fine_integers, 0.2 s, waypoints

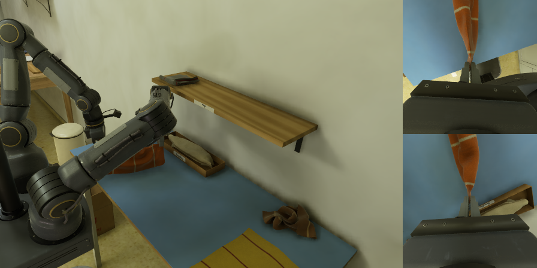R 542 -1 137, 2 2 -100, 42 91 3, 3. L 324 79 136, 15 -6 -99, -42 -91 -1, 3. Base. Camera -74 -911 784, 60 64 -48, 75 -66 6
54187,-126,13667,6704,30547,402,332,32390,7863,13560,30296,-6699,2428,260,0,0,0

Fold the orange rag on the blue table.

54684,2384,13591,4249,30751,276,0,31181,6617,13404,30750,-4294,2581,139,1,4,1
